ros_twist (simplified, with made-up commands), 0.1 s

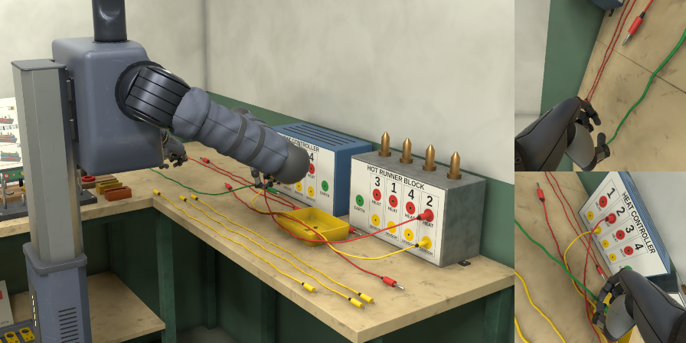R 474 56 949, -4 -26 -97, 92 36 -13, 0, tips 18 37 106, 19 51 108, 7 45 63, -10 43 56, -22 42 51. L 399 572 893, -3 51 -86, -100 -6 0, 6, tips 17 -32 106, 18 -63 108, 6 -43 74, -10 -40 66, -21 -39 60. Base. Camera -403 -1475 1542, 46 84 -29, 87 -49 0

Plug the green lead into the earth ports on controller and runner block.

right_twist: {linear: {x: 0.048, y: -0.243, z: 0.030}, angular: {x: 0.27, y: -0.14, z: 0.92}}
right_gripper: {position: 0.000}
right_thumb: {thumb_x: -0.001, thumb_y: 0.020, thumb_z: -0.010}
right_index: {index_x: -0.002, index_y: -0.020, index_z: -0.010}
right_middle: {middle_x: 0.000, middle_y: 0.000, middle_z: 0.000}
right_ring: {ring_x: 0.000, ring_y: 0.000, ring_z: 0.000}
right_little: {little_x: 0.000, little_y: 0.000, little_z: 0.000}
left_twist: {linear: {x: 0.000, y: 0.000, z: 0.000}, angular: {x: 0.00, y: 0.00, z: 0.00}}
left_gripper: {position: 0.006}
left_thumb: {thumb_x: 0.000, thumb_y: 0.000, thumb_z: 0.000}
left_index: {index_x: 0.000, index_y: 0.000, index_z: 0.000}
left_middle: {middle_x: 0.000, middle_y: 0.000, middle_z: 0.000}
left_ring: {ring_x: 0.000, ring_y: 0.000, ring_z: 0.000}
left_little: {little_x: 0.000, little_y: 0.000, little_z: 0.000}
cmd_vel: {linear: {x: 0.000, y: 0.000}, angular: {z: 0.00}}
